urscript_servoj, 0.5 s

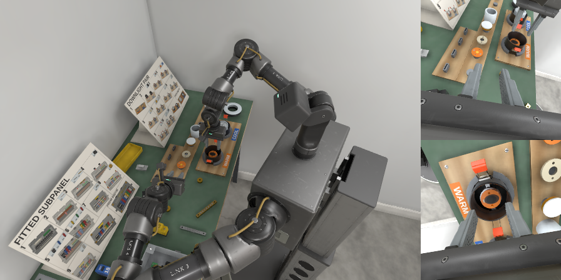R joints 110 16 -109 117 -70 11 84, 444 -109 88, 0 0 -100, 96 28 0, 47. L joints 83 63 -84 136 -35 -5 -90, 449 145 160, 30 -78 -54, -93 -36 0, 30. Torso joints 707. Base. Camera 5 557 1024, 37 -55 -75, -84 -54 -2
servoj([1.9147, 0.2708, -1.9005, 2.0458, -1.2143, 0.1897, 1.4727]) # right
rq_move(146) # right
servoj([1.4426, 1.0955, -1.4580, 2.3665, -0.6151, -0.0796, -1.5695]) # left
rq_move(186) # left
set_torso([0.707])
set_base([0.000, 0.000, 0.0000])

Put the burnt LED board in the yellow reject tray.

servoj([1.8733, 0.2621, -1.9184, 2.0352, -1.2057, 0.1487, 1.4668]) # right
set_base([0.000, 0.000, -0.0003])
